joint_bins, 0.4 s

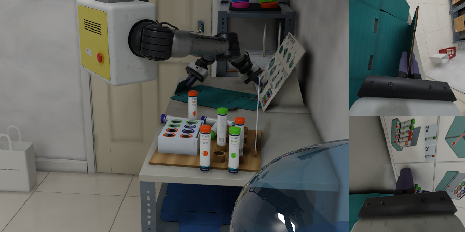R joints 81 -10 -114 39 56 -55 9, 738 42 910, 66 -15 -74, 64 -41 65, 0. L joints 77 35 -102 75 113 -103 -109, 476 251 893, -71 1 -71, -37 85 38, 3. Torso joints 361. Base. Camera -741 -1607 1528, 49 80 -34, 85 -52 0

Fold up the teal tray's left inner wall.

128 128 128 128 128 128 128 14 128 129 128 130 127 129 130 0 128 128 128 128
